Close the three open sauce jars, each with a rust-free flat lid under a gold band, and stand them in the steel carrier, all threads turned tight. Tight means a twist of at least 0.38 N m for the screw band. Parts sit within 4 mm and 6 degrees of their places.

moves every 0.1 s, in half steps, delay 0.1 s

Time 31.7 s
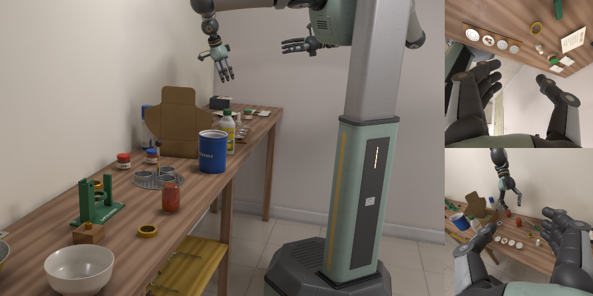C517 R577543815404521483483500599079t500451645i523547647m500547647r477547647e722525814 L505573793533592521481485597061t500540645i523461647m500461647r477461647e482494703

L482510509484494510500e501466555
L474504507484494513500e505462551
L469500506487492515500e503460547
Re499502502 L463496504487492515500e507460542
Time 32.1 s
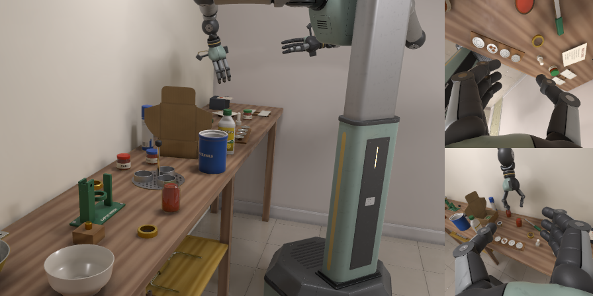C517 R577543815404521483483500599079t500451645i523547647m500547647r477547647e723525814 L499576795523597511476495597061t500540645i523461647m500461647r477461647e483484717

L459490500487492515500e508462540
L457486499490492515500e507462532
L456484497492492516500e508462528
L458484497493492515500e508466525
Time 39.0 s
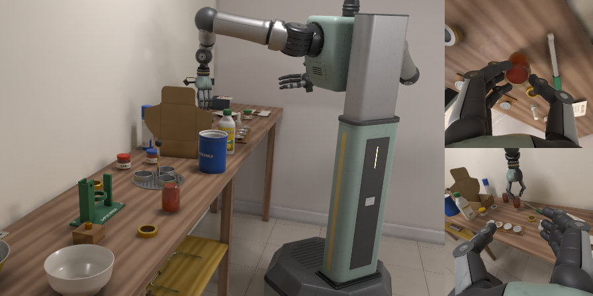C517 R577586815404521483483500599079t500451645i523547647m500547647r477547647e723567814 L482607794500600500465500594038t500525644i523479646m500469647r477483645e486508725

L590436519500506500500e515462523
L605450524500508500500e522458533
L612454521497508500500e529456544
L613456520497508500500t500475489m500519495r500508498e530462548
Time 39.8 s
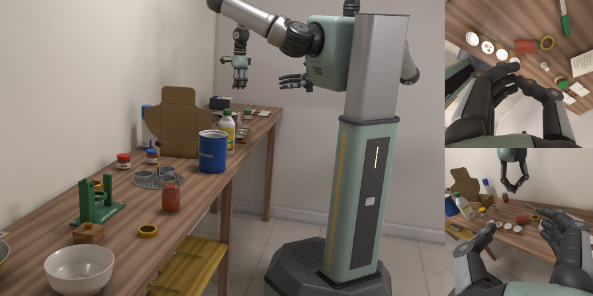C517 R578586815404521483483500599079t500451645i523547647m500547647r477547647e723567814 L523586804499600500475500597000t500503637i523491643m500488644r477491643e497491738

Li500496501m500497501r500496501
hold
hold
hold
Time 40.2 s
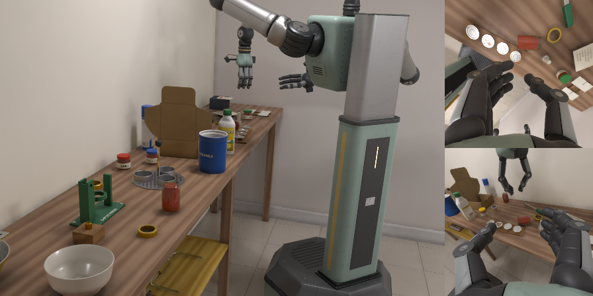C517 R578586815404521483483500599079t500451645i523547647m500547647r477547647e723567814 L526585804500600500476500597018t500519645i523482647m500483647r477483647e498490740

L499508502500488500500
L492520506500472500500
L485538516500448500500
L479554522502428501500
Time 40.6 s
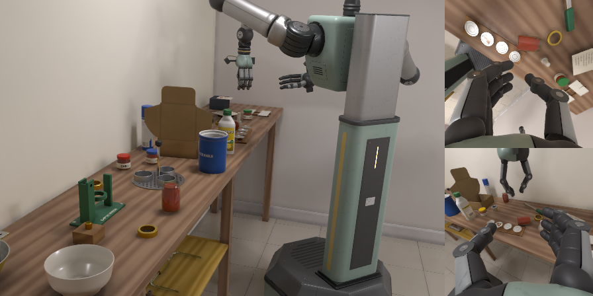C517 R578586815404521483483500599079t500451645i523547647m500547647r477547647e723567814 L525587805500600500466501594019t500520645i523482647m500483647r477482647e498492741

L476564527502412501500
L472570528500404500500e500552531
L472574528500400500500e503554531
L473572530502400501500
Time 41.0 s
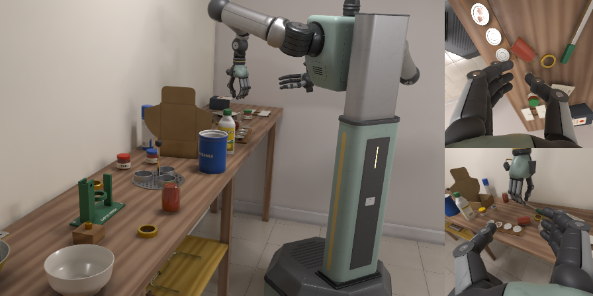C517 R578586815404521483483500599079t500451645i523547647m500547647r477547647e723567814 L519603812501600499412501547019t500520645i523482647m500483647r477482647e497505748

L476566527502406501500
L477558522502418501500
L485542516502442501500
L490526510502462501500
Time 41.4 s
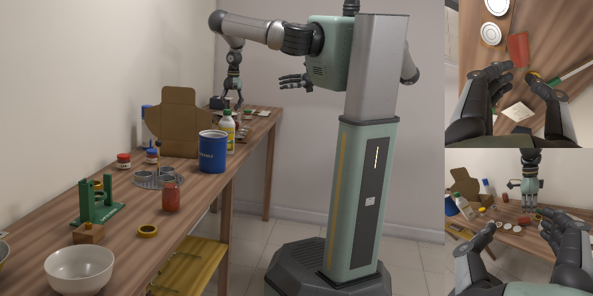C517 R578586815404521483483500599079t500451645i523547647m500547647r477547647e723567814 L514616818500600500401500489019t500520645i523482647m500483647r477482647e498515752

L496510505502482501500
hold
L500498497500500500500
hold
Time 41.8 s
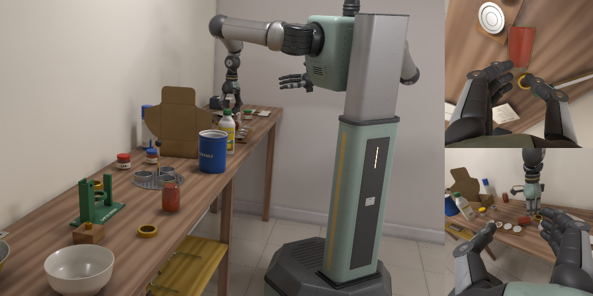C517 R578586815404521483483500599079t500451645i523547647m500547647r477547647e723567814 L513620819500600500404500471019t500520645i523482647m500483647r477482647e498518753

L500498497m500499500r500499500
Lt500508503i500488503m500491503r500488503
Lt500526506i500464504m500474505r500464504
Lt500541503i500441496m500456502r500441496
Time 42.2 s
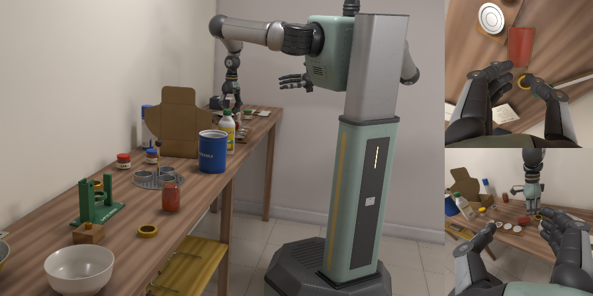C517 R578586815404521483483500599079t500451645i523547647m500547647r477547647e723567814 L513620819500600500404500471028t500523647i523476649m500477648r477476649e498518753

Lt500547497i500438486m500454497r500438486
Li500456484m500468495r500456484
Li500477488r500477488
Lt500510497i500487491m500494498r500487491
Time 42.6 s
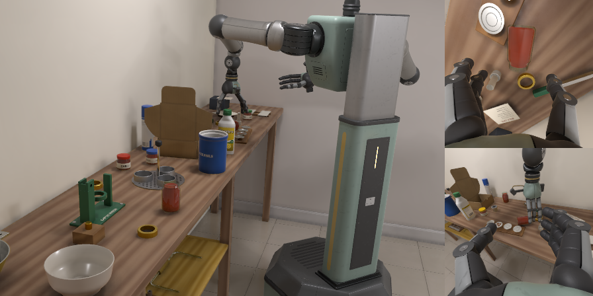C517 R578586815404521483483500599079t500451645i523547647m500547647r477547647e723567814 L513620819500600500404500472116t500565648i523413640m500432649r477413640e498518753

Li500490492r500490492
hold
Lt500499500m500502500
Lt500494500m500506500
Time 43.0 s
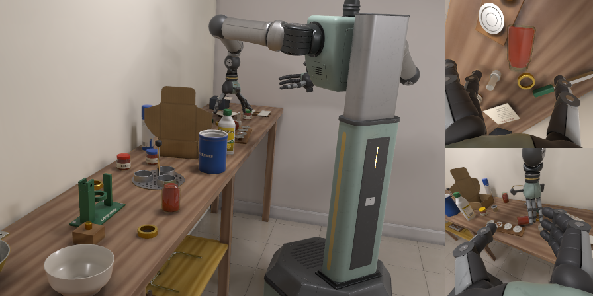C517 R578586815404521483483500599079t500451645i523547647m500547647r477547647e723567814 L513620819500600500404500472126t500575645i523399631m500426647r477399631e498518753

Lt500491500m500509500
Lt500490499m500510499
Lt500491499m500510499
Lt500492499m500504499
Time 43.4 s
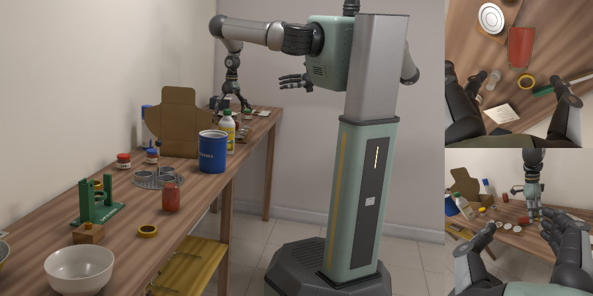C517 R578586815404521483483500599079t500451645i523547647m500547647r477547647e723567814 L513620819500600500404500472109t500565645i523398629m500438647r477398629e498518753

Lt500494500m500504500
Lt500503501m500504501
Lt500505500m500501500
Lt500501499m500502500
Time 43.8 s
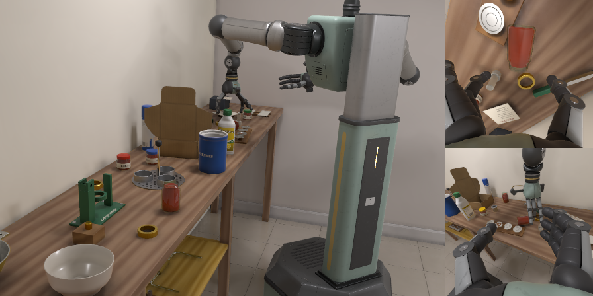C517 R578586815404521483483500599079t500451645i523547647m500547647r477547647e723567814 L513620819500600500404500472101t500563646i523398629m500444647r477398629e498518753

Lt500495499
Lt500496500i500500501m500505500r500500501
Lt500499500i500499500m500501500r500499500
Lt500498500
Lt500496500i500501501m500505500r500501501
L501500498t500499500m500501500
L501502498t500498500i500500499m500503500r500500499
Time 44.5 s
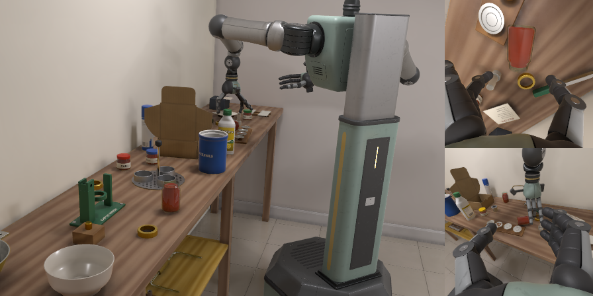C517 R578586815404521483483500599079t500451645i523547647m500547647r477547647e723567814 L513620819500600500404500472092t500557645i523398629m500448647r477397629e498518753

L500504497t500495500m500505500
L500506497t500491500m500509500
L500506497t500489500m500505500r500498498
L501508498t500490500m500505500
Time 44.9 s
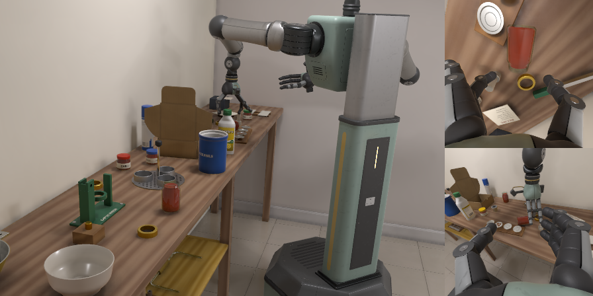C517 R578586815404521483483500599079t500451645i523547647m500547647r477547647e723567814 L513621819500600500404500472080t500552645i523401632m500454647r477401632e498519753

L501508498t500492500m500505500
L501506498t500504500i500496496m500503500
L500504497t500501500i500498498m500508500r500499499
Lt500502500i500496496m500502500r500496497
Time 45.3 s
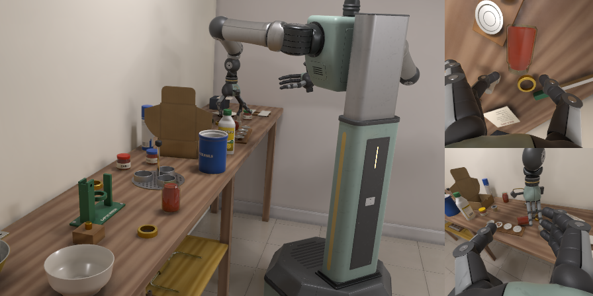C517 R578586815404521483483500599079t500451645i523547647m500547647r477547647e723567814 L513623819500600500404500472071t500547645i523402633m500458647r477401632e499520754

Lt500497500
Lt500495500m500498500
hold
Lt500500499m500501500
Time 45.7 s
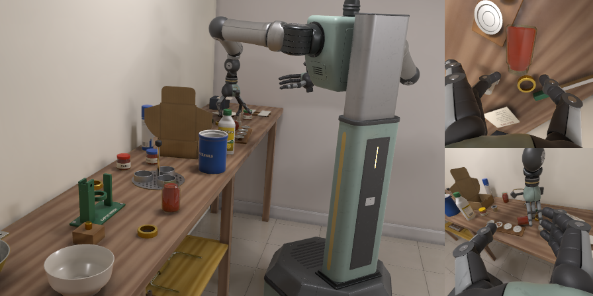C517 R578586815404521483483500599079t500451645i523547647m500547647r477547647e723567814 L513623819500600500404500472067t500545645i523402633m500460647r477398630e498520753

Lt500497500i500497497m500507500r500502502
Lt500498500i500495496m500499500r500500499
L501500498i500496496m500498500
L501506498
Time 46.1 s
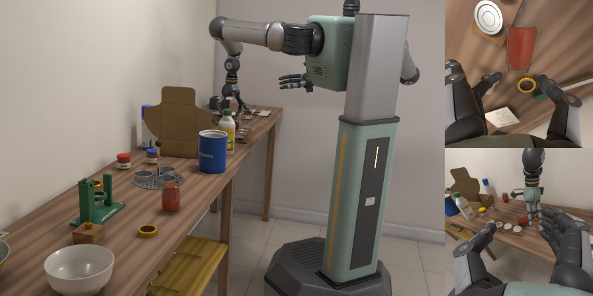C517 R578586815404521483483500599079t500451645i523547647m500547647r477547647e723567814 L513623819500600500404500472063t500543645i523402633m500462647r477399631e498520753

L501512498i500496496
L501518498i500496496r500498498
L503522500i500496496
L501524498500498500500r500498498e504510511
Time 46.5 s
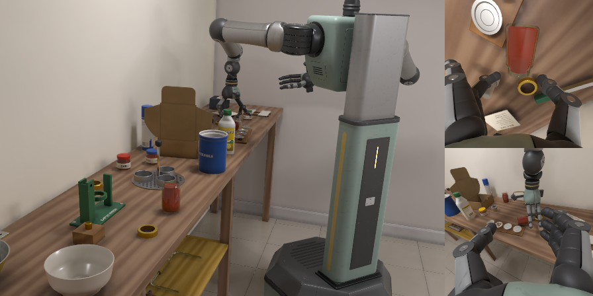C517 R578586815404521483483500599079t500451645i523547647m500547647r477547647e723567814 L513627819500600500404500472064t500542645i523402633m500460647r477402633e499522754

L501524498
L501520498i500493494r500498498
L500516497t500498500i500495496m500502500r500494495
L500510497t500494500m500506500
